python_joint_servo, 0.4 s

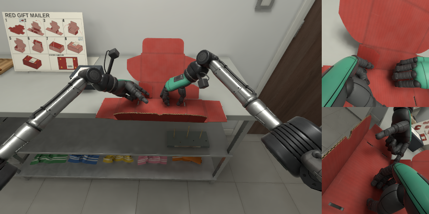R joints 64 15 -43 58 75 -80 -59, 596 -52 897, 2 0 -100, 11 99 0, 28, tips 14 25 124, 21 67 125, 4 70 125, -13 70 122, -27 73 109. L joints 52 32 -42 81 76 -61 57, 593 60 932, -21 -83 -52, -90 -4 43, 71, tips 15 12 123, 16 -104 124, 6 -43 75, -10 -40 66, -21 -39 60. Torso joints 265. Base. Head 0 38. Camera 127 0 1323, 72 0 -69, 0 -100 0
right.servo_j([1.121, 0.269, -0.755, 1.019, 1.309, -1.392, -1.021])
right.gripper.move(0.028)
right.move_thumb(0.014, 0.025, 0.124)
right.move_index(0.021, 0.067, 0.125)
right.move_middle(0.004, 0.070, 0.125)
right.move_ring(-0.013, 0.070, 0.122)
right.move_little(-0.027, 0.073, 0.109)
left.servo_j([0.903, 0.564, -0.726, 1.413, 1.325, -1.057, 0.998])
left.gripper.move(0.071)
left.move_thumb(0.015, 0.012, 0.123)
left.move_index(0.016, -0.104, 0.124)
left.move_middle(0.006, -0.043, 0.075)
left.move_ring(-0.010, -0.040, 0.066)
left.move_little(-0.021, -0.039, 0.060)
torso.move(0.265)
base.move(0.000, 0.000, 0.000)
head.move(0.000, 0.665)

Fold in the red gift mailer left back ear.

right.servo_j([1.105, 0.262, -0.754, 0.988, 1.313, -1.375, -1.050])
right.gripper.move(0.030)
right.move_thumb(0.015, 0.024, 0.125)
right.move_index(0.021, 0.069, 0.125)
right.move_middle(0.004, 0.070, 0.126)
left.servo_j([0.770, 0.794, -0.643, 1.717, 1.208, -0.972, 1.195])
left.gripper.move(0.074)
left.move_index(0.016, -0.110, 0.122)
left.move_ring(-0.010, -0.040, 0.067)
